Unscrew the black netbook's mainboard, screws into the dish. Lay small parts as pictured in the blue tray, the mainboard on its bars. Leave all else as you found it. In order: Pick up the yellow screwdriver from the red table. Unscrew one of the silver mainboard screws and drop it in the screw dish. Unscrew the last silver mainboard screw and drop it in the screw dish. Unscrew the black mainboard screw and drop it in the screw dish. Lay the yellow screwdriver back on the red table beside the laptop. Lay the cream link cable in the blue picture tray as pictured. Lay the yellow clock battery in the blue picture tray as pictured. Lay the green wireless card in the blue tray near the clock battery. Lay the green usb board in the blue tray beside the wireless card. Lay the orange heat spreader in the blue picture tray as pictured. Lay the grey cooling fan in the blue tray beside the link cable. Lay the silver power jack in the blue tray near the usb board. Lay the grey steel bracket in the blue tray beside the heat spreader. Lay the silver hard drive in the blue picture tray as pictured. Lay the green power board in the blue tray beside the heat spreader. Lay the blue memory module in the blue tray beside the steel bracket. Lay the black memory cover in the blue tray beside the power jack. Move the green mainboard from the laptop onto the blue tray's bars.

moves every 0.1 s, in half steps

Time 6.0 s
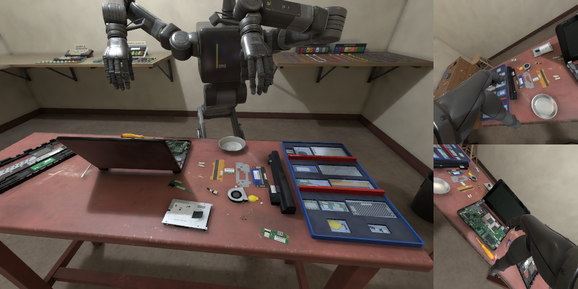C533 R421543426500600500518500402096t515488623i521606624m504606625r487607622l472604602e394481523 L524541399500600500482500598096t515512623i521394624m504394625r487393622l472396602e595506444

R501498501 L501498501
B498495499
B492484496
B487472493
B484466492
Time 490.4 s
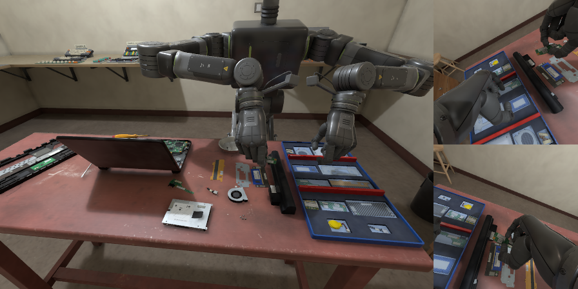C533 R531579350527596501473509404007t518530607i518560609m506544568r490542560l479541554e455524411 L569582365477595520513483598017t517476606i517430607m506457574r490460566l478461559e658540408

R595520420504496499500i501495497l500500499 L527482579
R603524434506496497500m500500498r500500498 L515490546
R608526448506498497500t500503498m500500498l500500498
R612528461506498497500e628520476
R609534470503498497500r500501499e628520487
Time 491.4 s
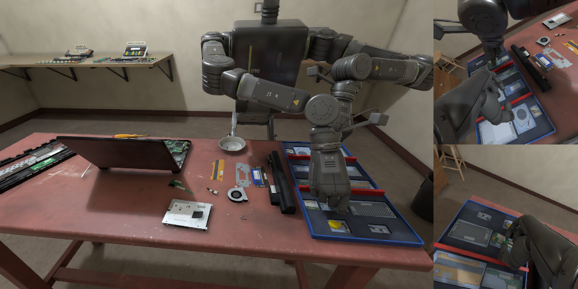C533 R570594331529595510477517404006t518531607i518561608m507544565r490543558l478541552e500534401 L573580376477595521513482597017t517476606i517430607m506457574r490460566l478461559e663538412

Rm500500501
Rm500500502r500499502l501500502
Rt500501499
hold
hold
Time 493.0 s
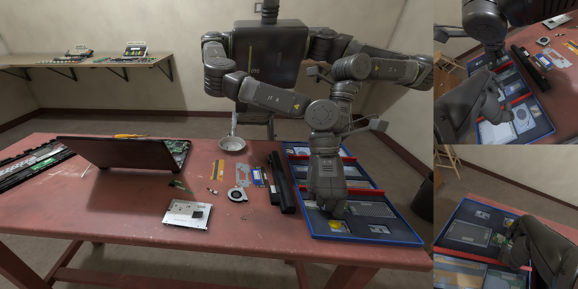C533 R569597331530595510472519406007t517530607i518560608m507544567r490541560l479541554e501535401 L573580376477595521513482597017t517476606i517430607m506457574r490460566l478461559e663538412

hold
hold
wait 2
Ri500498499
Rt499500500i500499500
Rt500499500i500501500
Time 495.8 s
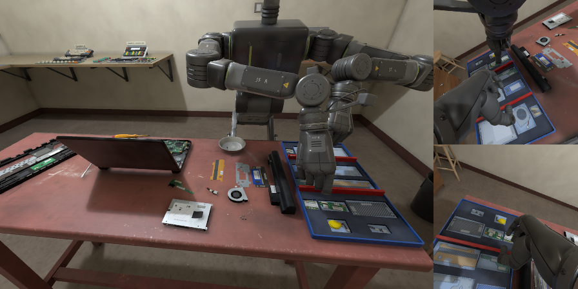C533 R562583340530595509472518406014t517526607i517567608m507544574r490540566l479539559e489529400 L573580376477595521513482597027t516482606i516424608m506457574r490460566l478461559e663538412

R426432588
R425436592 L499498501
R426438594e403462531 L494494500499502501500
R425442595e407462538 L475478499497516500500
R422446595e408468545 L448464497496534501500
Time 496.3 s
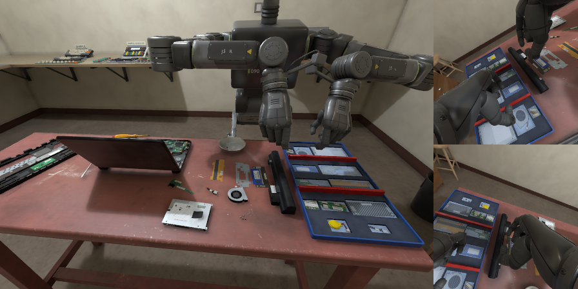C533 R543568363530595509472518406014t517526607i517567608m507544574r490540566l479539559e462519407 L570577375478595521520483596027t516483607i516424608m506457574r490460566l478461559e662538411

R420450596e411474551 L411478493494552503500
R419456598e413478557 L384508491494566503500
R419460598e414480564 L372528492493572504500
R419462598 L372532492491574505500
R419464601 L370534493493574507500
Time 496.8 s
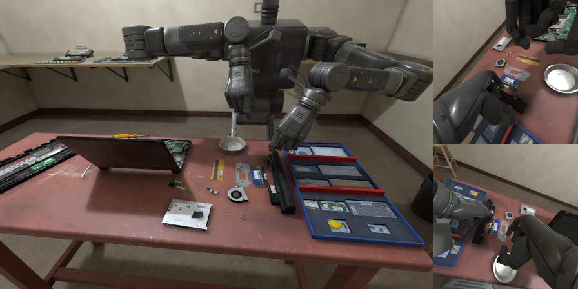C533 R523558387530595509472518406014t517526607i517567608m507544574r490540566l479539559e440514422 L541581373490596526571489569027t516483607i516424608m506457574r490460566l478461559e642541398

R423466599 L370532493494574508500
R434472584 L372532492494574508500
R450478563 L373534490495572510500
R473488536 L381534490497568508500
L393536491498562507500
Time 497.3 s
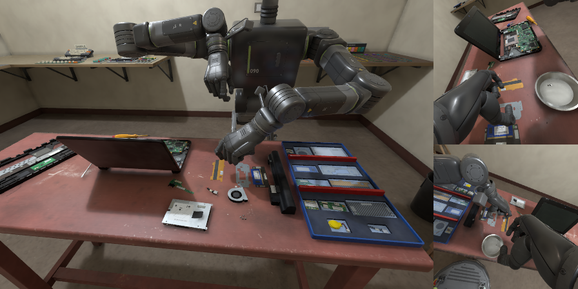C533 R510553403530595510472519406014t517526607i517567608m507544574r490540566l479539559e426513440 L509590370500596527599496514027t516483607i516424608m506457574r490460566l478461559e608547391

L417540496498552507500e368500511
L446550501498538507500e403494514
L476540498498522504500e444492511
R503496503 L493518498
hold
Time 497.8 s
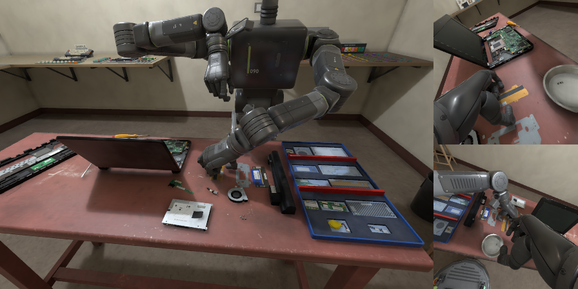C533 R510553403530595510472519406014t517526607i517567608m507544574r490540566l479539559e426513440 L499599369504596526600499490027t516483607i516424608m506457574r490460566l478461559e586546394

hold
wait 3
R504498502 L504498502
R506498500 L506498500
hold
hold
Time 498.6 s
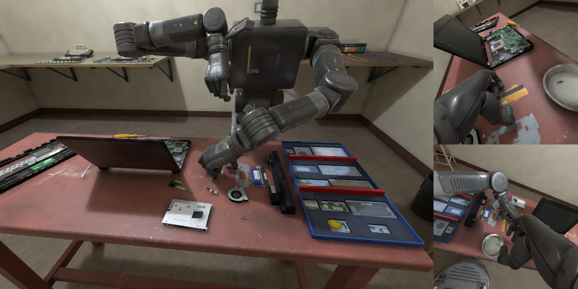C533 R510553403530595510472519406014t517526607i517567608m507544574r490540566l479539559e426512439 L500599369503596526600499491027t516483607i516424608m506457574r490460566l478461559e586547394

hold
L503498506
R503498503 L503502509e504496499
L503504506e503492497
L503506503e499492499
L501506501
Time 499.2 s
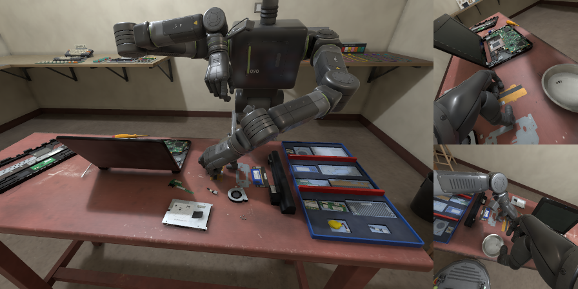C533 R510553403530595510472519406014t517526607i517567608m507544574r490540566l479539559e426513439 L500600370503596526600499491027t516483607i516424608m506457574r490460566l478461559e587546393

L501504501
hold
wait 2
Lt500495500i500505500
R501498501
hold
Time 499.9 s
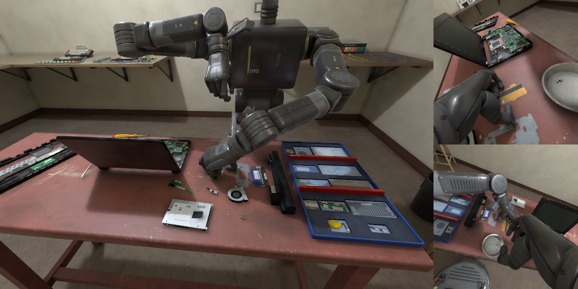C533 R510553403530595510472519406014t517526607i517567608m507544574r490540566l479539559e426513439 L500601370503597526600499491022t516480606i517428607m506457574r490460566l478461559e587546393

Li500505500
Lt500498500
Li500505500
Lt500496500i500505500
L501498501
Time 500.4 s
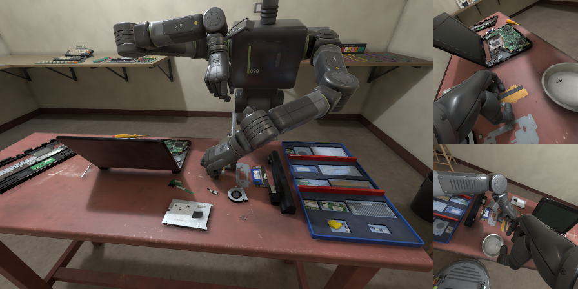C533 R510553403530595510472519406014t517526607i517567608m507544574r490540566l479539559e426513439 L500601370504596526600499491017t517477607i517433608m506457574r490460566l478461559e587546393

Lt500499500i500501500
Lt500497499i500503499m500500498r500499498l501500499
Lt500496498i501504498m500500497r500500497l501500497
Lt500495498i501505498m500500497
Lm500500497r500500497
Lm500500497r500500497l500500498
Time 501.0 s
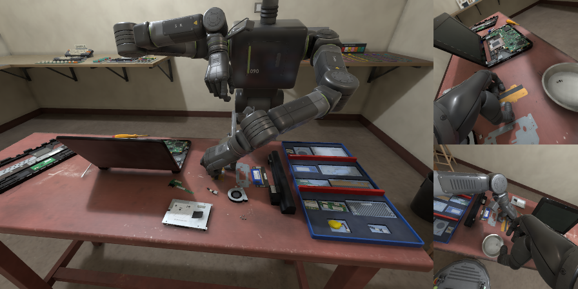C533 R510553403530595510472519406014t517526607i517567608m507544574r490540566l479539559e426513439 L500600370503596526600499491016t517476607i517433608m506457571r490460563l479461556e587546393

hold
Lm500500497r500500497l500499498
Rt500498504i499504505
Rt501488513i498515514 Lm500500497r500499498l500499498
Rt501474517i498529516
Rt499466512i499533509
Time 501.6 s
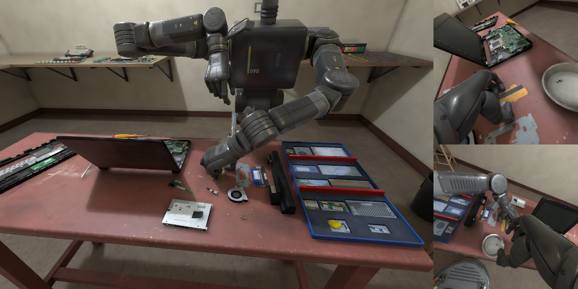C533 R510553403530595510472519406033t518515619i515583622m507544574r490540566l479539559e426513439 L500600370503596526600499491016t517476607i517432608m507457566r490459559l479460553e587546393

Rt500473505 Lm500499498r499499499l500499499
Rt498486500
Rt498495499
hold
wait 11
Rt500504501i500490502 L503490503
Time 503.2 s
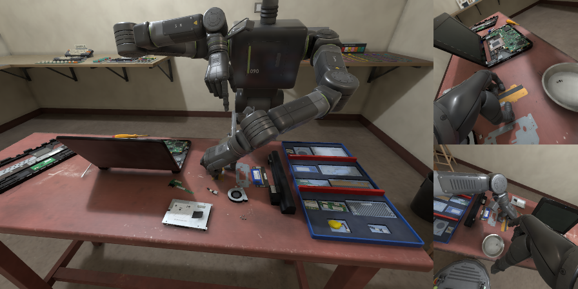C533 R510553403530595510472519406071t515488623i515605624m507544574r490540566l479539559e426513439 L500600370503596526600499491017t517476607i517432608m506456564r490458558l478459552e587546393

Rt500510501i500484502 L504482502499498501500
Rt500511501i500484501 L510472499499494501500t499498499r500499500
R504496499500496500500t500513500i500489500 L523468495500486503500t499499499i501504498m500500502l501500501
R512492489498482504500t499511500i500496500 L554466488500472506500r500500501l501501502
R519492474497466506500t499501500e506496492 L588468480500456508500m500500503r500501502
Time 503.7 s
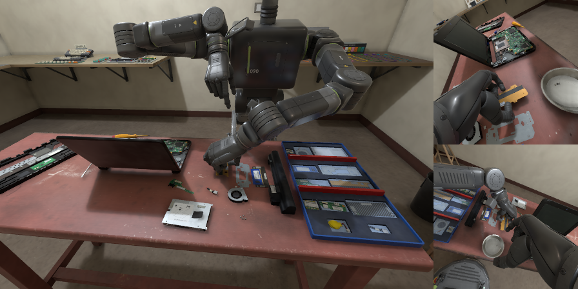C533 R511552402529595511476519405046t515504624i515587625m507544574r490540566l479539559e427513439 L504595369499597526600501501017t517476607i518432608m506456565r490458558l479459553e597544391

R528520460496448507500t500505500i500493500m500500499r500501498l500500499 L615476474498446510500e663488498
R531550452494434508500t500502500i500498500m499500500r500501500l500500501 L624484474498444513500e662484515
R523566443491428508500t500504500 L627490474498444513500
R515564434490428507500t500501500i501500500m500500501r500500501l500500501 L628488476495442513500
R508558427489428505500t501505500i501494500m500500499r500500499l500501498 L627488477495442510500t499498499i500505499
